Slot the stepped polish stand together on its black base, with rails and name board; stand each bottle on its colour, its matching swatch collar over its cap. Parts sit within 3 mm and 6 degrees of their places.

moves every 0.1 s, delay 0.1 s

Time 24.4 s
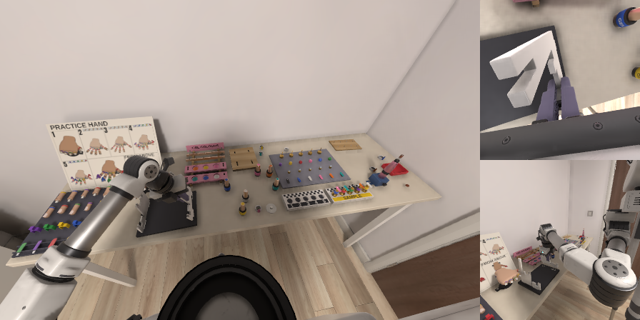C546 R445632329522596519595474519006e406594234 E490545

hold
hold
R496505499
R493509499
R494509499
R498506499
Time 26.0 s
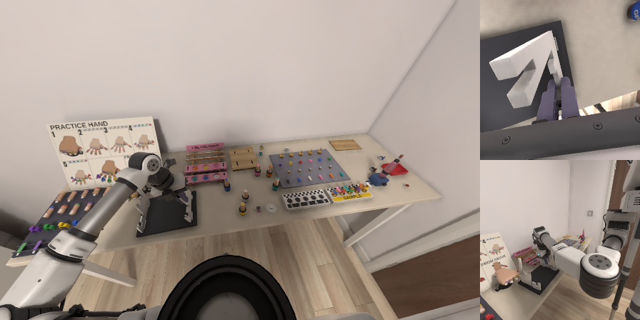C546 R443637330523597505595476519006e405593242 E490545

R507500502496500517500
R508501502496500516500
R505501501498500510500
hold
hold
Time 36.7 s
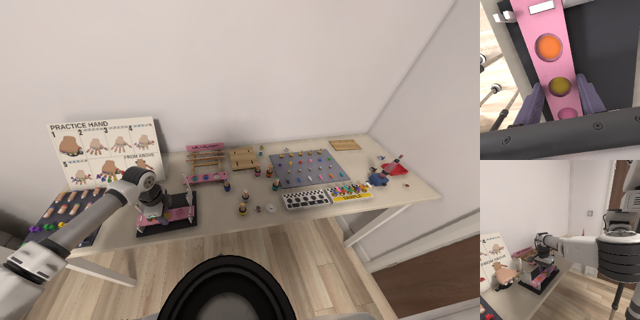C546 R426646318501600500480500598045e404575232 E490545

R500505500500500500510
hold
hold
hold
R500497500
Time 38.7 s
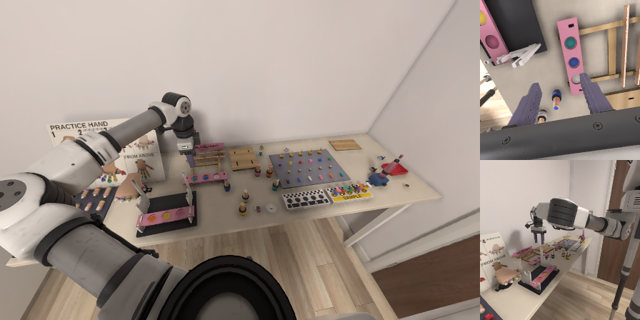C546 R452612362500600499485501599055e413555279 E490545

R511555518
R505550508
R501538502
R499521500
hold
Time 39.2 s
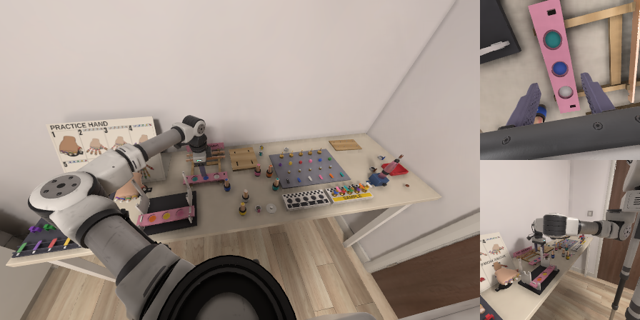C546 R457635369500600500486500599058e416566289 E490545

hold
hold
hold
R500516499
R500531499500500500496
R500536499
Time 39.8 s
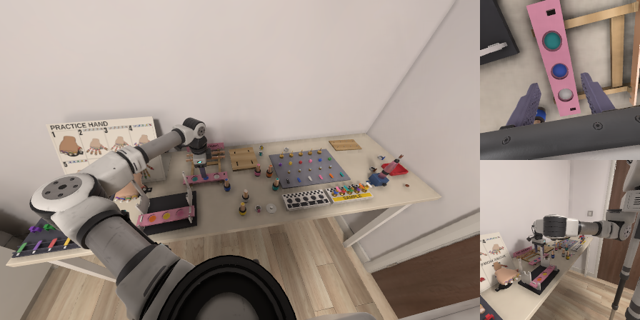C546 R456638369500600500486500599058e416568289 E490545

R500529500
R500517500
hold
hold
R500500499500500500460
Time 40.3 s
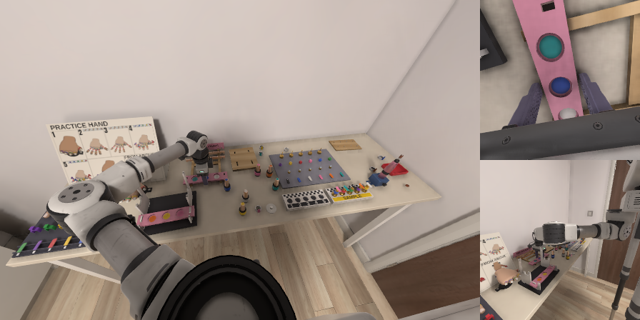C546 R456650369500600500486500599054e416574290 E490545

R500500499500500500460
R500500500500500500490
R500500500500500500490
R500500500500500500490
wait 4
R500483500e499496498
R500465501
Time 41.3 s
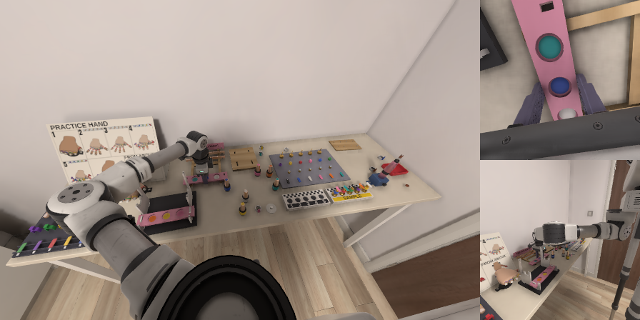C546 R456649368500600500486500599045e416574290 E490545

R499448501
R499440500
R498436498
R494437493499500500500
R484446481498499499500
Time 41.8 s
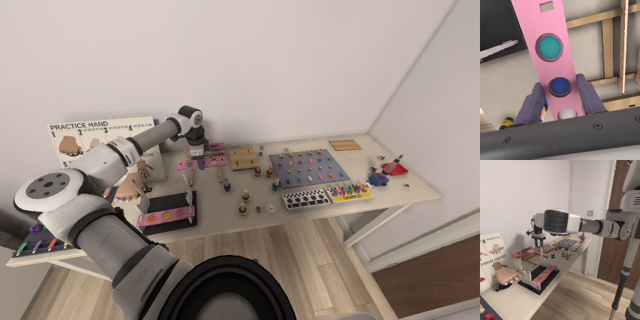C546 R456621368500600500486500599045e416562288 E490545

R474457468497498499500
R466468458496498499500
R463474453495498499500
R461479451495498499500
R462484452495498499500
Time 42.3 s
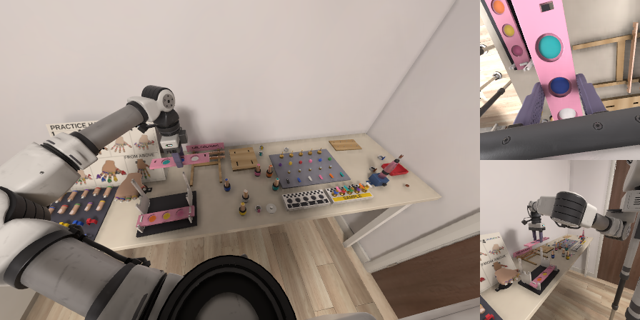C546 R441602349501600495483506598045e411552270 E490545

R468506459496498500500
R475530468496499500500
R486550482
R495556493
R500550499
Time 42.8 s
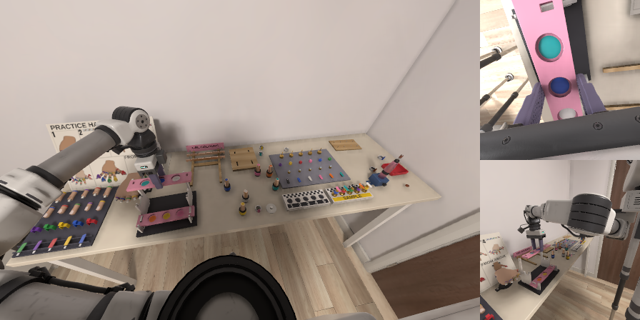C546 R428616333502599489481512598045e405559252 E490545

R501537500
R500519500
R500507500
R500500500
hold
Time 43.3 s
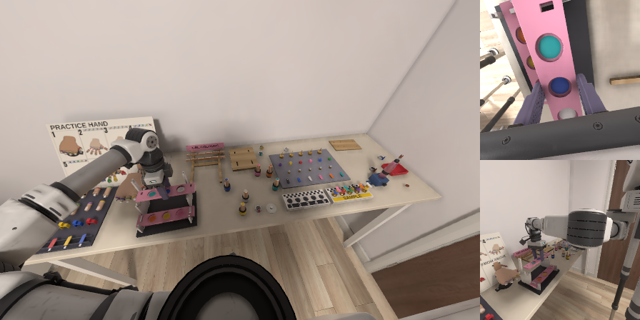C546 R428626333502599489481511598045e405564253 E490545

hold
hold
R500499500
R500499501
hold
R500499500
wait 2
R491502499500499500500
R483505498
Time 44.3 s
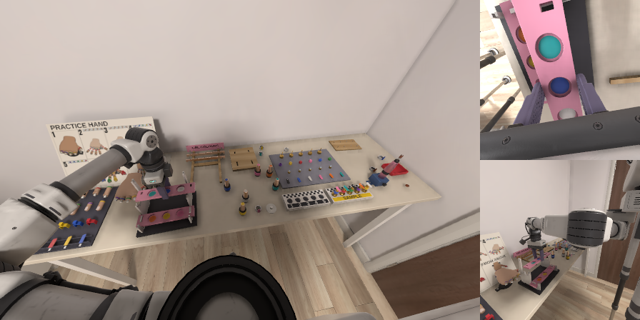C546 R428626333502599489481511598045e405563253 E490545

R485505499
R494504500
R500504502
R500504502
R499505502
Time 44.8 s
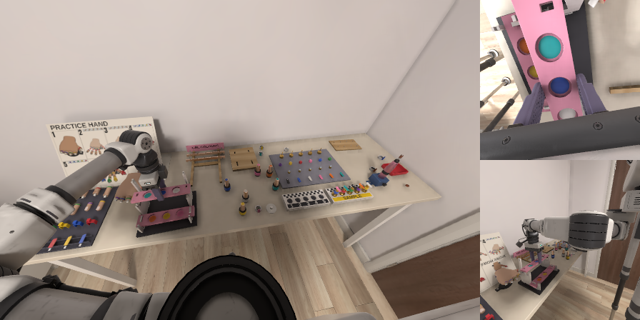C546 R423628333502599489480511597045e404565252 E490545

R499505502
R500505501
R500505500
R500505500
R500505500501500500500
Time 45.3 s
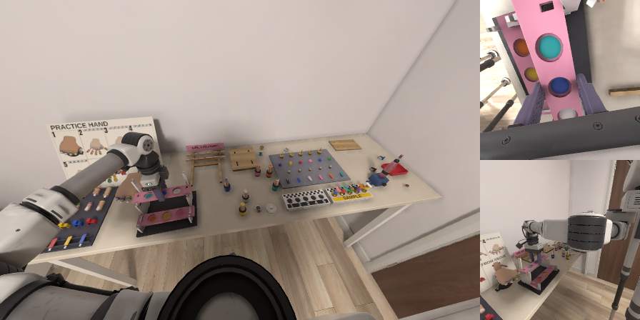C546 R423630334502599489480511597045e404566252 E490545

R500504500503500501500
R500504500506500501500
R500502499508500501500
R500502499507500501500
R500501499504500501500
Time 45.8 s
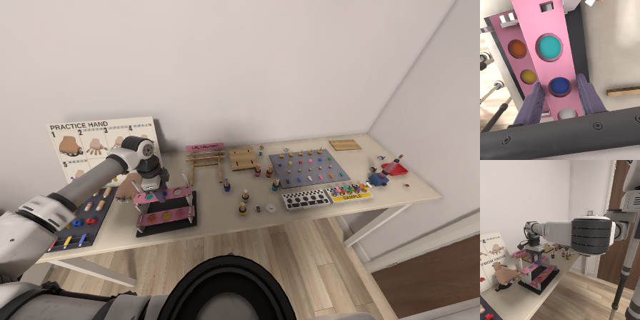C546 R423632334500600496480504598045e404567248 E490545

hold
hold
R500503499
R500506499
R500508499
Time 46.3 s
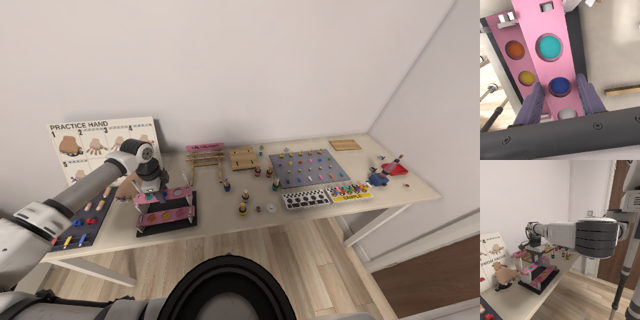C546 R423633334500600500480500598045e404568246 E490545

R499509499
hold
R500504499500500499510
hold
hold
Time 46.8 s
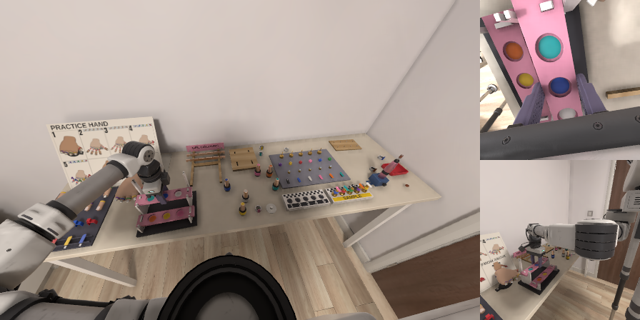C546 R423635334500600500480500598045e404569246 E490545

hold
hold
hold
R500497500
R500483501
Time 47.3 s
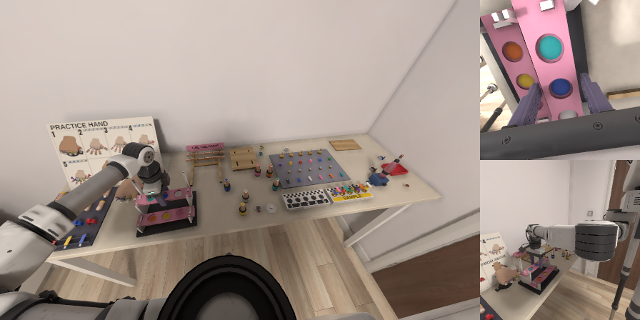C546 R423635333500600500480500598056e404569246 E490545

R500466502500500500496
R503451506
R507444512500500500491
R514448525
R521459537500501500497
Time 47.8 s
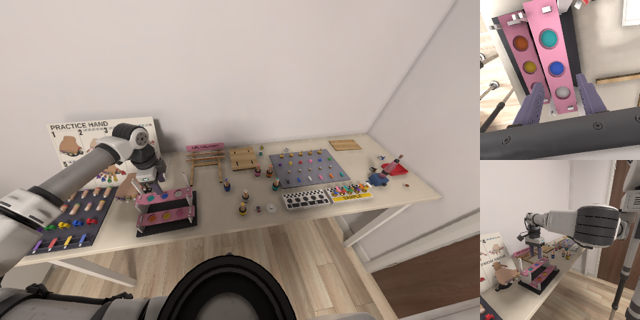C546 R424617336500600500480500598047e405560248 E490545

R527479548
R530497553500501500496
R531512554500502500500
R531520553500502500494
R530525553
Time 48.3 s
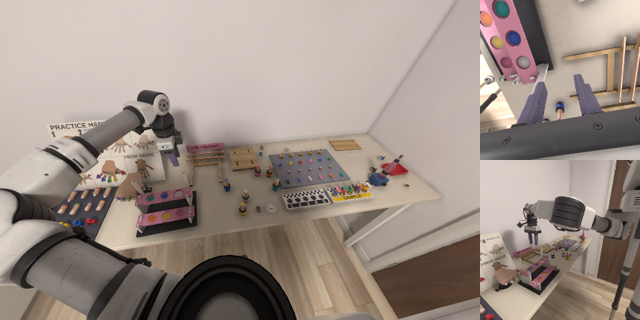C546 R440609362500600500483500598034e413556280 E490545

R530526552500501501495
R529526552501501501500
R529526552501502500495
R529526551
R527526548
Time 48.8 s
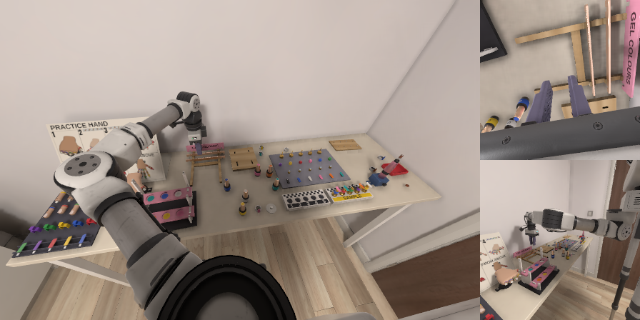C546 R454620386500600499484501599024e425562301 E490545

R520525537501501501500
R512523523
R505514511
hold
hold
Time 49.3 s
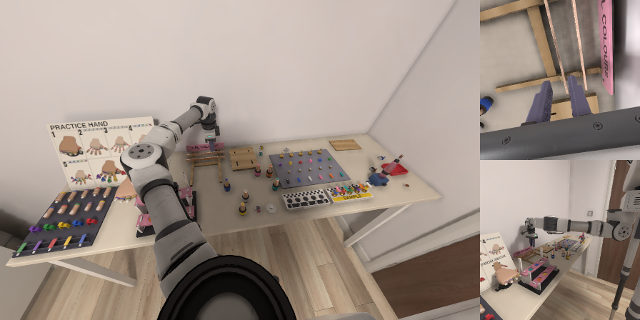C546 R463631402500600499486501599024e440569316 E490545

hold
R491512499
R481523497
R474532496
R475532496500500500495
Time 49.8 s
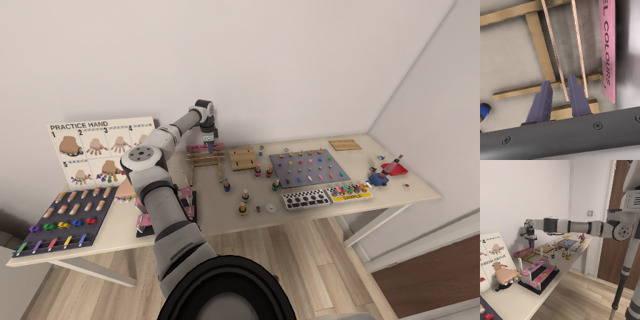C546 R459635402500600500486500599024e438572315 E490545

R483529497
R492523498
R498513500
R499505500
hold
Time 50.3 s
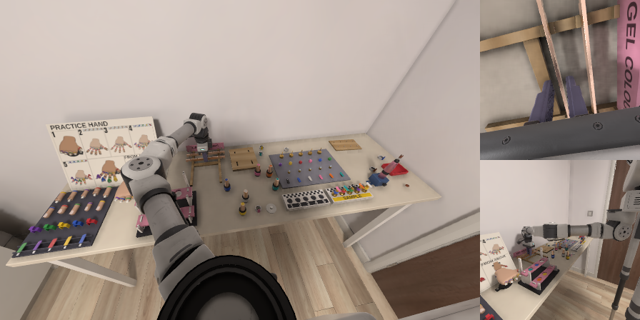C546 R452648401500600500486500599019e436578313 E490545

R500500500500500500481
hold
hold
hold
hold
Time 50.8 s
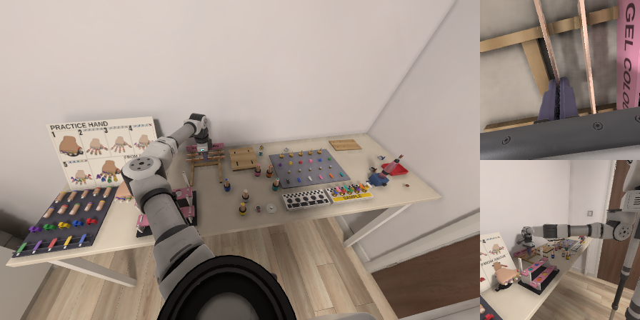C546 R452648401500600500486500599003e436579313 E490545

hold
hold
hold
hold
hold
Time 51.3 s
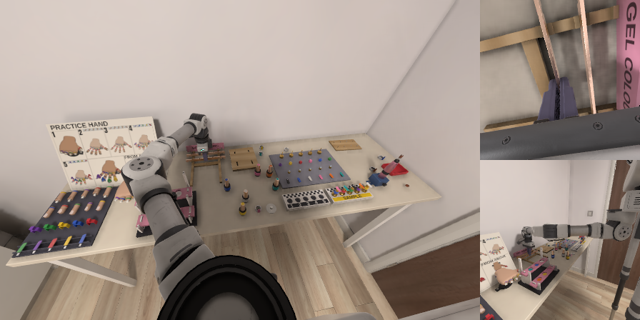C546 R452648401500600500486500599003e436579313 E490545

R500481500
R500461499
R499444494501500500500
R498441484502500500500
R497450465505499501500
